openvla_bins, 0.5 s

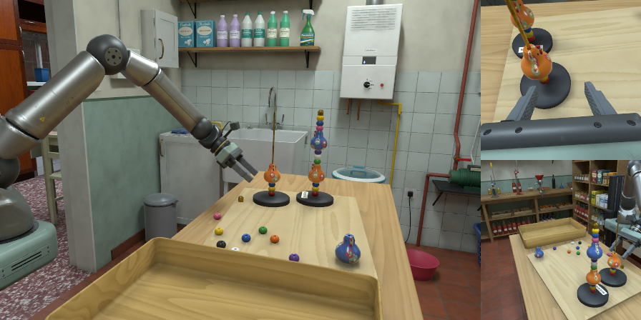R 36 48 1129, 73 68 -3, -23 21 -95, 71. Camera 406, 2 -97 -22

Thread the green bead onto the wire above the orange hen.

114 163 40 127 178 139 121
